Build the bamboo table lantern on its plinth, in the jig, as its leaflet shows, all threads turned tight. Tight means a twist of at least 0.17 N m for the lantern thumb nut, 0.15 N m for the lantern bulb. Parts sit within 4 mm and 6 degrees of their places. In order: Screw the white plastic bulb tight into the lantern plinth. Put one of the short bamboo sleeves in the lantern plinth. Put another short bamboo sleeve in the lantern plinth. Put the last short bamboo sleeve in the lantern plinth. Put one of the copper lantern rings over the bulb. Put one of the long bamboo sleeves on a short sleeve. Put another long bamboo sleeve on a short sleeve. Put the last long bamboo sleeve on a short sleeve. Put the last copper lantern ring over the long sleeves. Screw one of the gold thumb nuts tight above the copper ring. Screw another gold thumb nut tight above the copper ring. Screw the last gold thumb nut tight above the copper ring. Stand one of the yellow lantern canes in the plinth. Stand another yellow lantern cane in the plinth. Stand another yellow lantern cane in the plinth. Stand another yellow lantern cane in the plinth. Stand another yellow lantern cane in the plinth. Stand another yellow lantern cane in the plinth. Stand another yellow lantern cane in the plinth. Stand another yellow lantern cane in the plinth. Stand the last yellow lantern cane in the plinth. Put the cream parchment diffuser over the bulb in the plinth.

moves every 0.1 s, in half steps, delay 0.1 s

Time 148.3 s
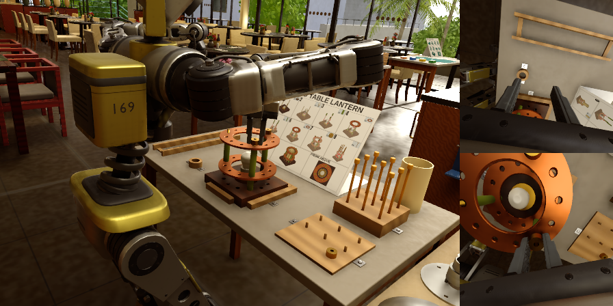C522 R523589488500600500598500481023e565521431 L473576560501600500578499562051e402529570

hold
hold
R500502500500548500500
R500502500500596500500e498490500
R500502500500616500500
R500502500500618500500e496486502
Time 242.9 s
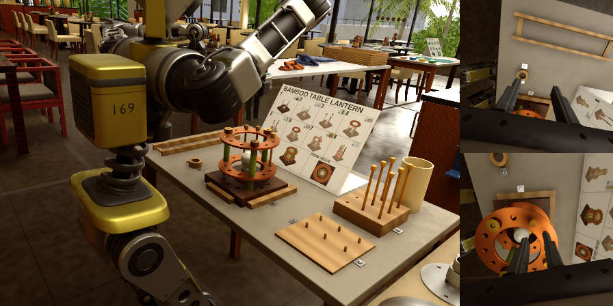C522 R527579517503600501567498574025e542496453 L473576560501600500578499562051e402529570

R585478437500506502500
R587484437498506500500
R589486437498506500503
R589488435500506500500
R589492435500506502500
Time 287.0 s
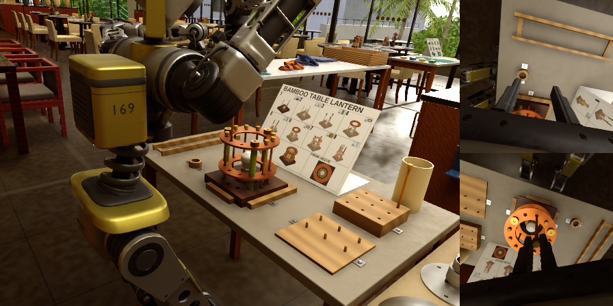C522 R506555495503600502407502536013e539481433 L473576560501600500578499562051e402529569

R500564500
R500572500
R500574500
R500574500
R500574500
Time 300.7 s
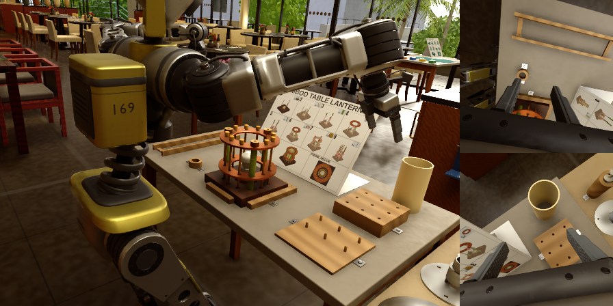C522 R621577490545588516534501406100e566515417 L473576560501600500578499562051e402529569

R610514506503472490500
R600520506505480492500
R586528507505486494500
R554536506
R521538506
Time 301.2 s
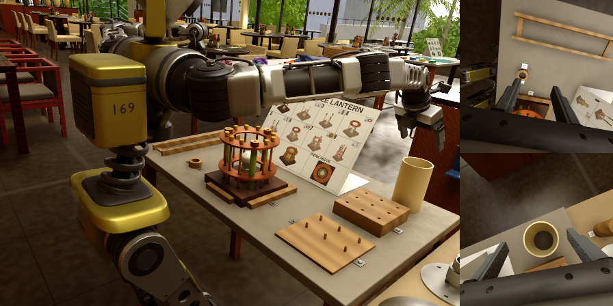C522 R645583490545585525548500413100e567529427 L473576560501600500578499562051e402529569

R503524506
hold
R500500502500500498500
hold
hold
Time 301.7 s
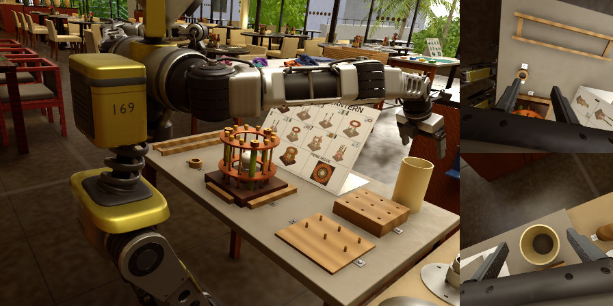C522 R645587490546585526549500413100e567531428 L473576560501600500578499562051e402529570

R500524502
R500548500
R500552500
R500536500
R500518500
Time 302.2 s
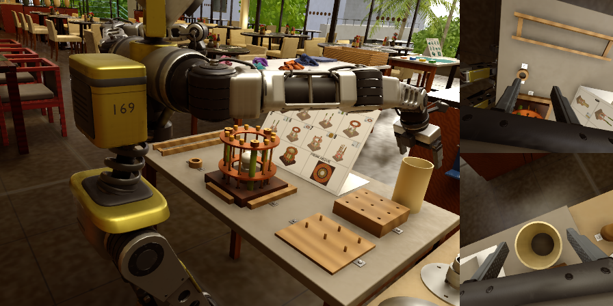C522 R645596490546585526549500413100e567535429 L473576560501600500578499562051e402529569

hold
hold
R498500500500500500481
hold
hold
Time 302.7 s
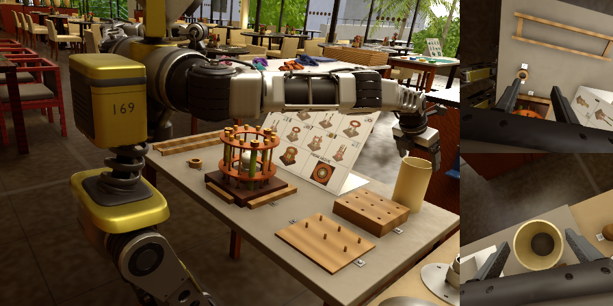C522 R645596490546585526549500413083e567536429 L473576560501600500578499562051e402529570

hold
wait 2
R498472500
R490442501
R467422505
R441420508500498500500e501430456
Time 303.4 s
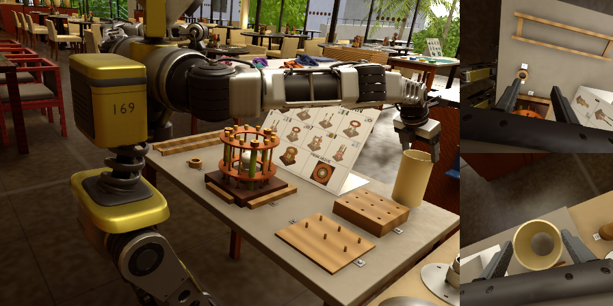C522 R642586491547585526549500413082e567529425 L473576560501600500578499562051e402529569

R423424510500496500500e495428451
R414430511500496500500e491436455
R408438511500496502500e488446461
R406442512500496502500e487452468
R404446514500494502500e485456474
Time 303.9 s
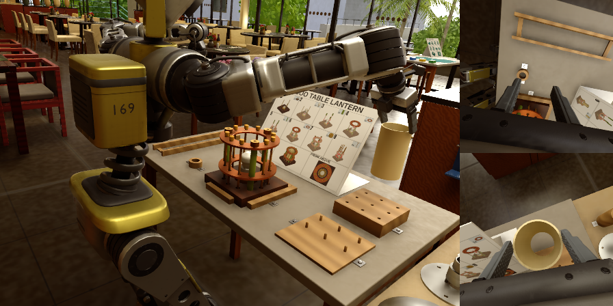C522 R620568493546585528552500414082e565512413 L473576560501600500578499562051e402529570

R404448514
R402452514500496500500
R400452516500496500500
R400454514500494500500
R400454514
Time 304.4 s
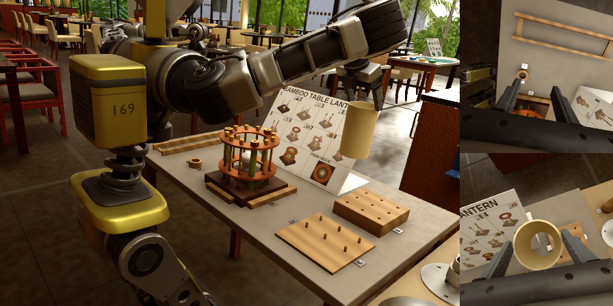C522 R596556497545584529555500416082e561504410 L473576560501600500578499562051e402529570

R398458515500496502500
R396460517500494502500e476458514
R396462515
R396462513500496500500
R398466513498496500500
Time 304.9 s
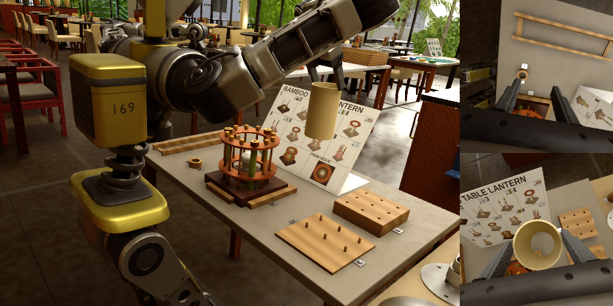C522 R569545500543585531558501418082e556494411 L473576560501600500578499562051e402529570

R398468515500494500500
R394472515500494502500
R394474513500496502500e458462534
R394480515500496500500e454460537
R394488515500496500500e453466541
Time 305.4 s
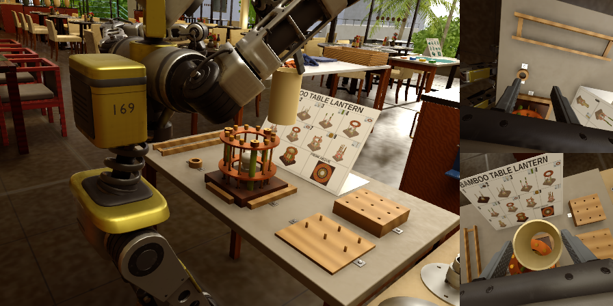C522 R541537504542585533561500421082e547484419 L473576560501600500578499562051e402529570

R406506512
R425522510500498500500
R457534506
R484536502
R500524500
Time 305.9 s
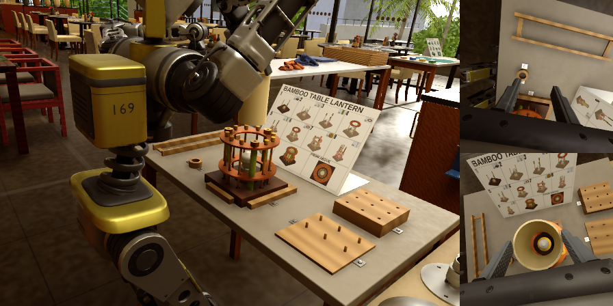C522 R521543507541585533563500422082e538479430 L473576560501600500578499562051e402529570

R500508500
hold
hold
R500526500
R500556498500500502500
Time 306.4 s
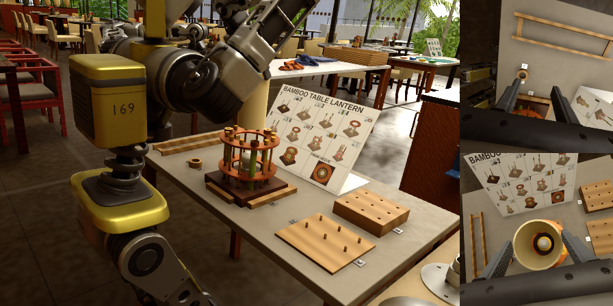C522 R521546507541585534563500422082e538480431 L473576560501600500578499562051e402529570

R500578498e505514527
R500584500e500516534
R498592500e501522544
R498598498e503528551
R500596498
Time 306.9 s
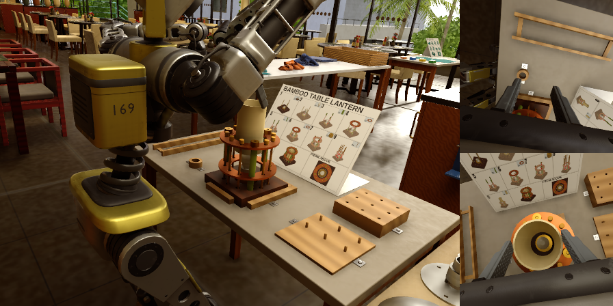C522 R521569506541585534563501422082e539485442 L473576560501600500578499562051e402529569

R500588500
R498570500
R498548500
R500534500
R500528500
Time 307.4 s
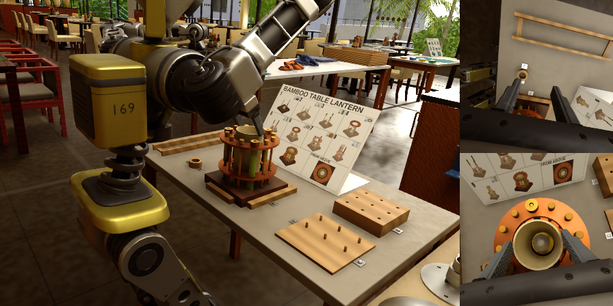C522 R521586507541585534563501422083e540492451 L473576560501600500578499562051e402529570

R500518500
hold
hold
R500500498500500500509
hold
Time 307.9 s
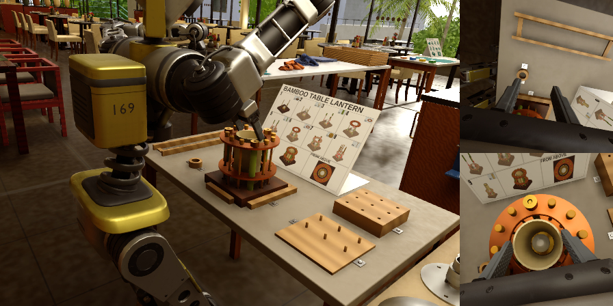C522 R521589506541585534563501422084e540494453 L473576560501600500578499562051e402529569

hold
hold
R500486502
R500462502
R505440492500506500500e494464463
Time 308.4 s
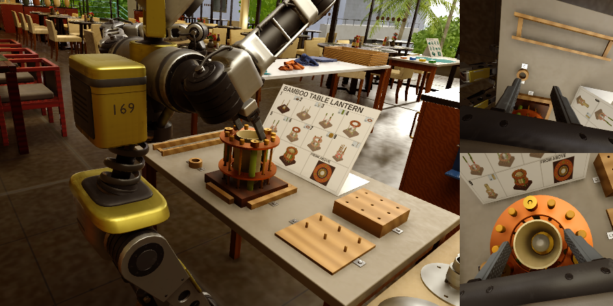C522 R521585507541585534563501422091e540492451 L473576560501600500578499562051e402529569

R510428479500518500500e493458455
R518430466500528500500e493460451
R527440453500532500500
R532452443498536500500
R535460435498538500500
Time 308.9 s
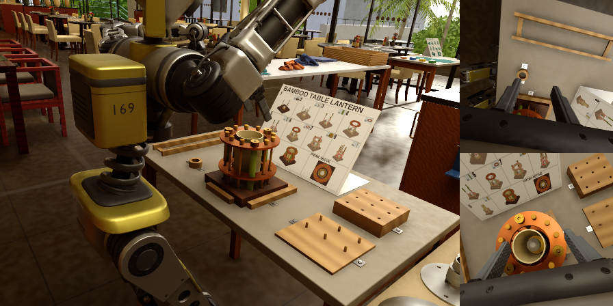C522 R527568496548585523542501409091e539483437 L473576560501600500578499562051e402529569

R537468432500538500500
R538476428500536500500e504484440
R538482426498536500500
R538486426498538500500
R537492432500532500500
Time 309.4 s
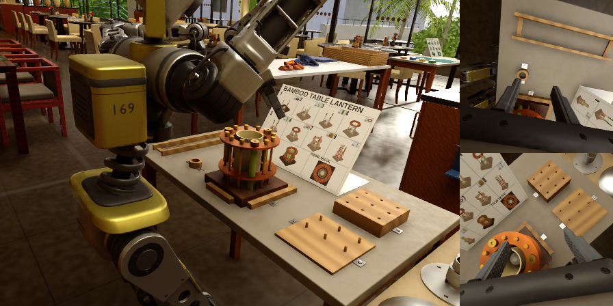C522 R536562479552585507512500401091e541480424 L473576560501600500578499562051e402529569

R530496441500522500500
R520498460498512498500
R510498481
hold
R500500502
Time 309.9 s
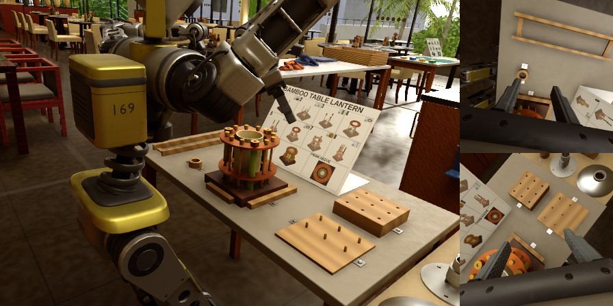C522 R542561468553585499498500400091e544481413 L473576560501600500578499562051e402529569

hold
hold
R500500500
Re494496497
hold
hold
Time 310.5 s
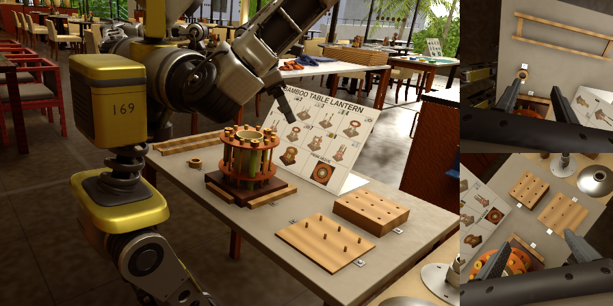C522 R541561468553585499498500400091e543480413 L473576560501600500578499562051e402529570

hold
hold
hold
hold
hold
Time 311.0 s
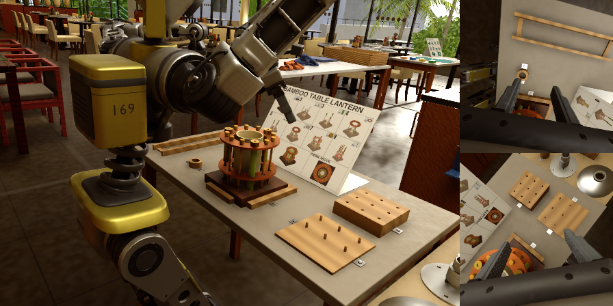C522 R541561468553585499498500400091e543480413 L473576560501600500578499562051e402529570

hold
hold
hold
hold
hold
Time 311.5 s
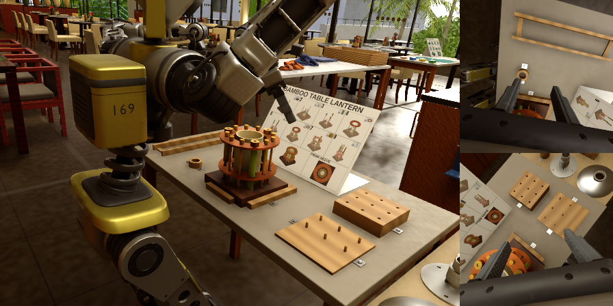C522 R541561468553585499498500400091e543480413 L473576560501600500578499562051e402529570

done
